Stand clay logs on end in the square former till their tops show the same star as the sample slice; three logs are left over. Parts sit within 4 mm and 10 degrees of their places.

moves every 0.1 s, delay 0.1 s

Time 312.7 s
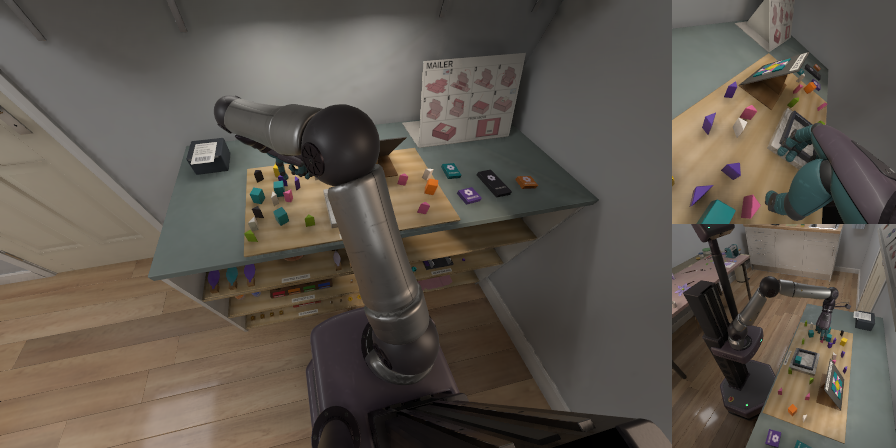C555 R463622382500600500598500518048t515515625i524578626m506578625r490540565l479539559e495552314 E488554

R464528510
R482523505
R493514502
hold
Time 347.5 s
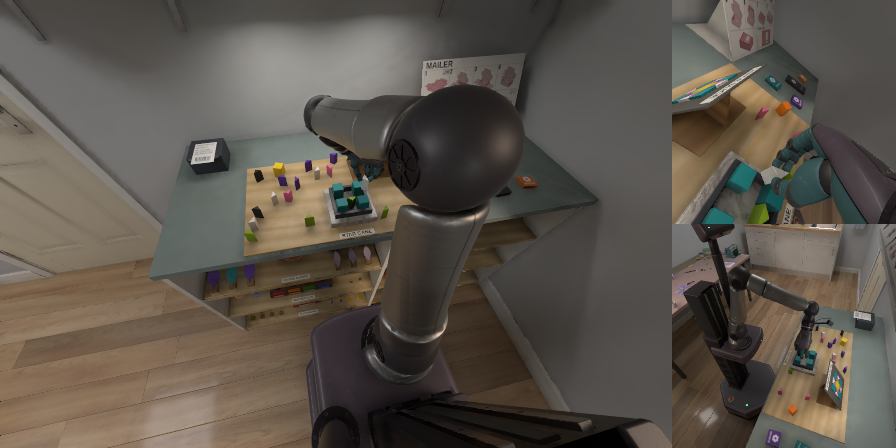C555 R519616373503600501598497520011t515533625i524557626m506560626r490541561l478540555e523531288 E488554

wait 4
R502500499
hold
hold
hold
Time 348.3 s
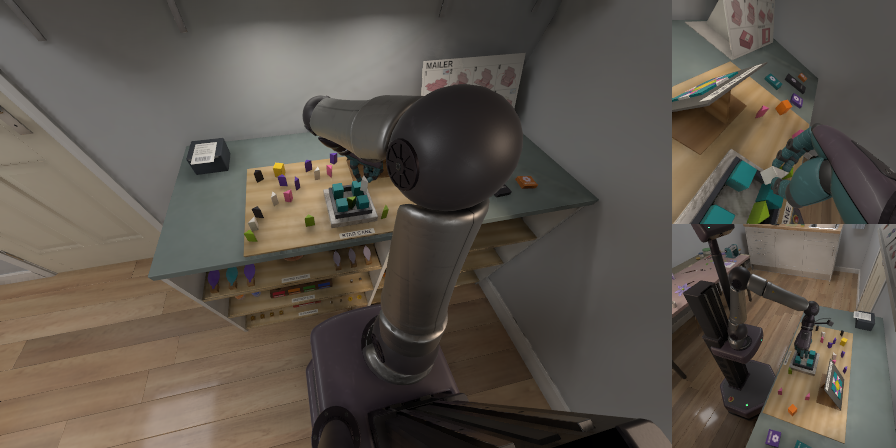C555 R519616373503600500598497520011t515533625i524557626m506560626r490541561l478540555e523531289 E488554

R501500499501504501500
R502501499502508501500
R502501499503511501500
R502501499503512501500
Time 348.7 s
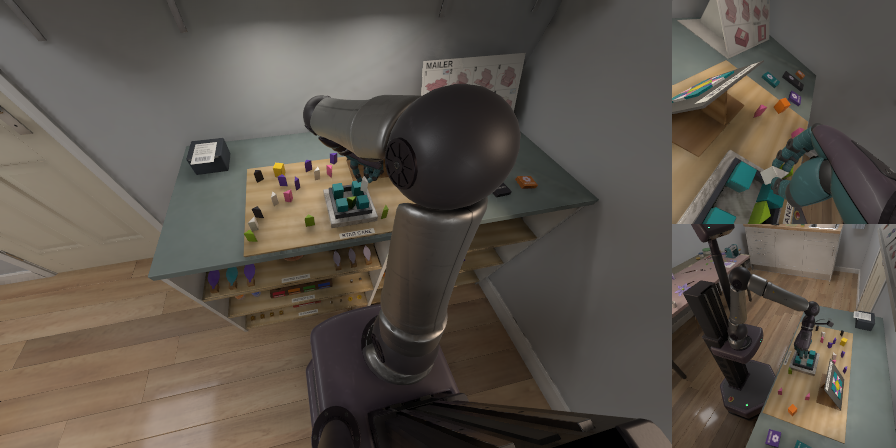C555 R519617373502600502599498513011t515533625i524557626m506560626r490541561l478540555e522531290 E488554

R501501499503510501500
R501504499502508501500
R501512499
R501520499
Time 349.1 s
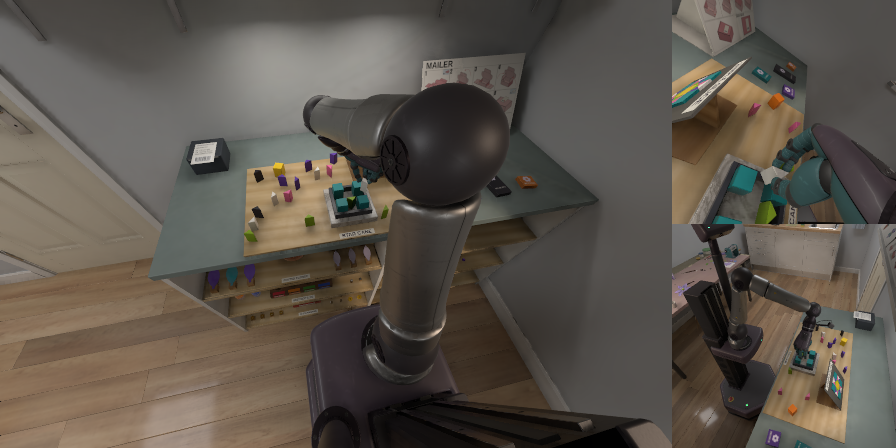C555 R519618373501600504600499503011t515533625i524557626m506560626r490541561l478540555e521532291 E488554

R501524499
R501523499
R502519499
R502516499
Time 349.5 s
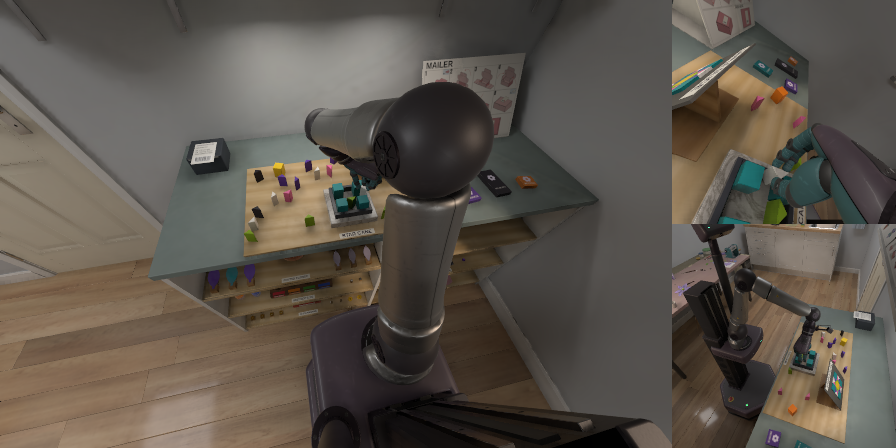C555 R519626372501600504600499503011t515533625i524557626m506560626r490541561l478540555e520533294 E488554

R502511500
R501507499
R501504499
hold
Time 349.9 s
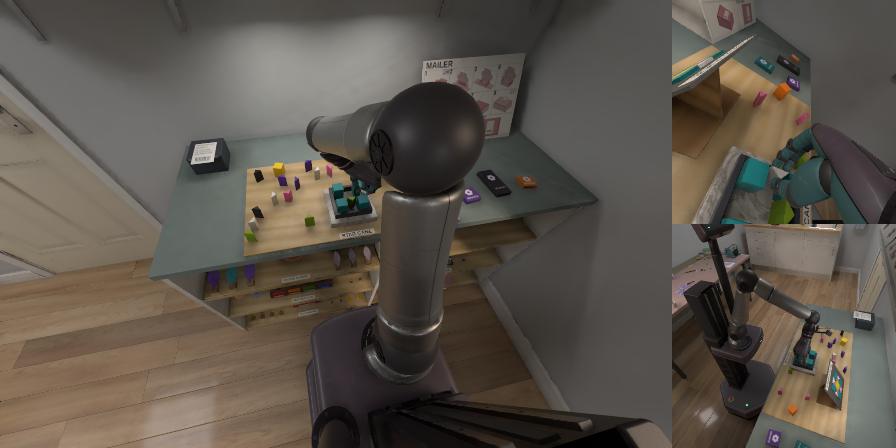C555 R520629373501600504600499503011t515533625i524557626m506560626r490541561l478540555e520534296 E488554

hold
hold
Rt501504499i500497499m500498499
Rt500501500i500499500m500499500
Rt500499500i500501500m500501500
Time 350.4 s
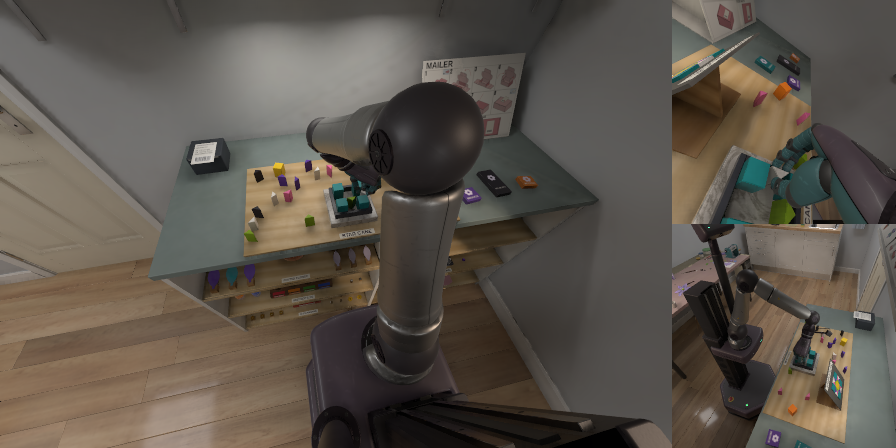C555 R520629373501600504600499503011t515532625i524557626m506560626r490541561l478540555e520534296 E488554

Rt500497500i500504500m500504500
Rt500495500i500505500m500506500
Ri499509500m500505500r500500502l500500502
Rt500498499i499506499m500501499l501499503
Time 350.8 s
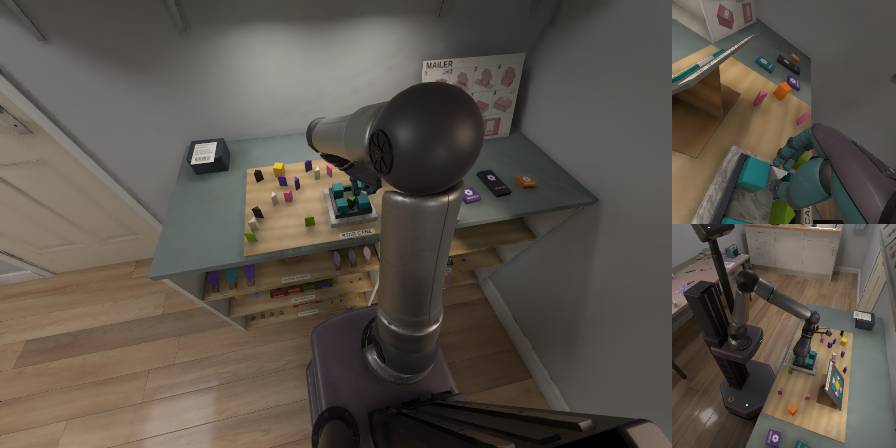C555 R520629373501600504600499503020t515528625i524562626m506565626r490541561l478540555e520534296 E488554

Rt500500499i500503499r500500502
Rm500499500r500500502l501499502
Rt500501500i500499500r500500502l500500502
R501498499
R499491499r500499501
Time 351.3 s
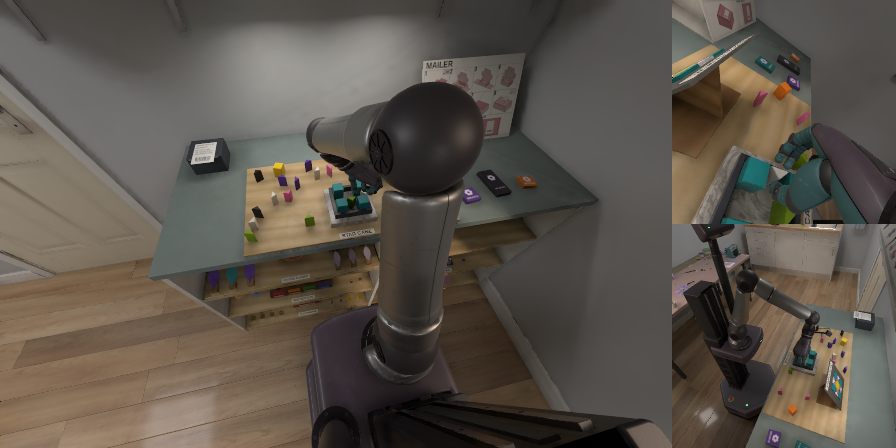C555 R520629373501600504600499503023t515528624i524566625m506565625r490541565l479539559e520534296 E488554

R495482497500497500500r500499501
R479477490500491500500
R462477483500485500500
R448482477500478500500
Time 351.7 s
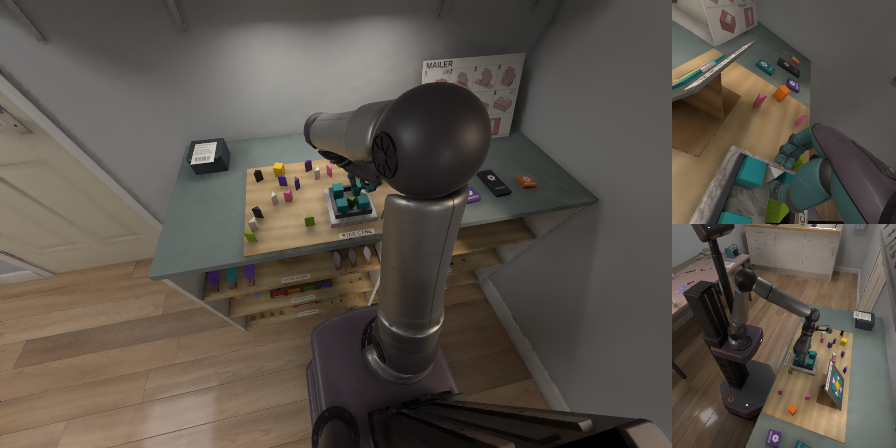C555 R516624371501600504600499508022t515528624i524565626m506565625r490540566l479539559e520532291 E488554

R442487475499473500500
R439491474499469500500
R438494474499467500500
R438496473499465500500
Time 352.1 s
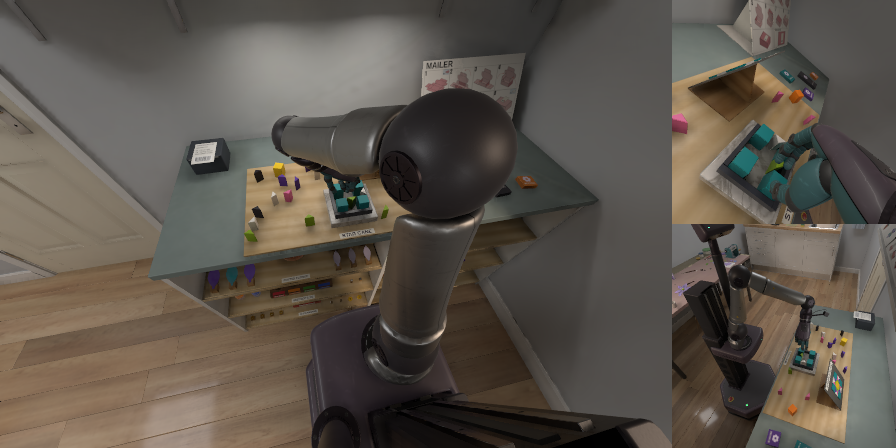C555 R497620363500600504592499538022t515528624i524565626m506565625r490540566l479539559e521530284 E488554

R438498473499463500500
R438499473499462500500
R438500473499462500500
R438501473499462500500
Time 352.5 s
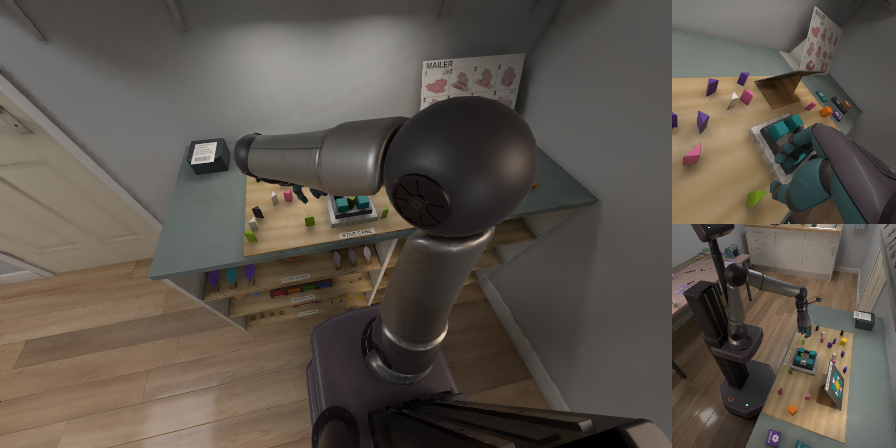C555 R476619355499600502569499573022t515528624i524565626m506565625r490540566l479539559e521530280 E488554

R438503473499463500500
R438505473499465500500
R439509474499468500500
R441516475500471500500
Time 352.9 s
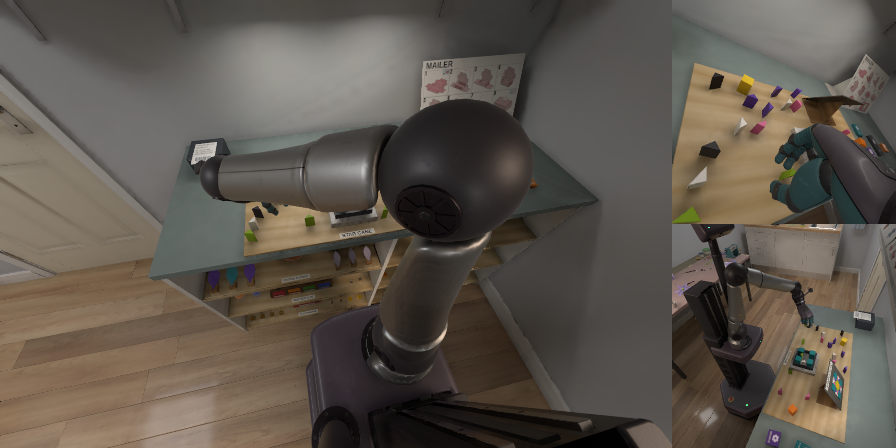C555 R455621346500600501533500594022t515528624i524565626m506565625r490540566l479539559e518530281 E488554

R446523477500474500500e480507519
R461526482500481501500
R476525489499488501500
R490518494500494501500
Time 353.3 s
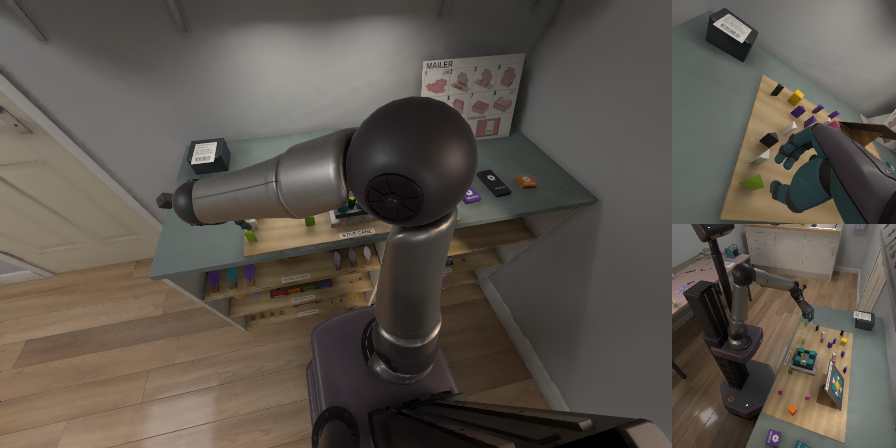C555 R438628339500600500506500600022t515528624i524565626m506565625r490540566l479539559e512532287 E488554

hold
hold
hold
hold
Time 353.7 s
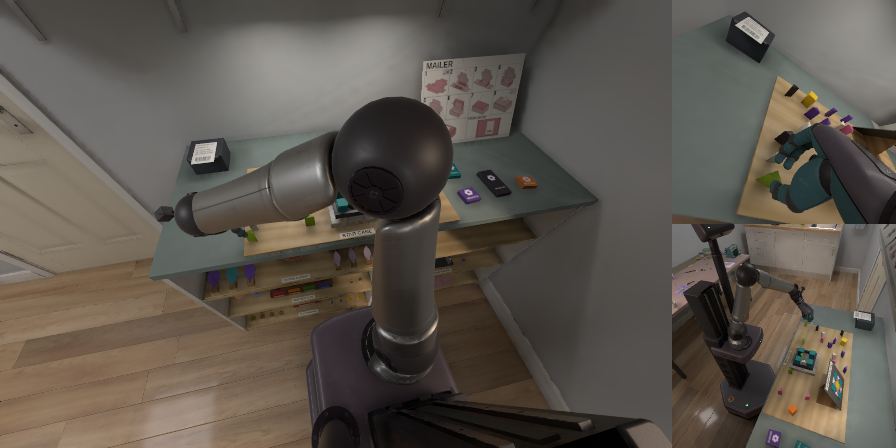C555 R436632338500600500503500600022t515528624i524565626m506565625r490540566l479539559e511533288 E488554

R502507500t500505500i500495500m500495500
R502513500
R502513499i500494500m500495500
Rt500504500i500494500m500495500
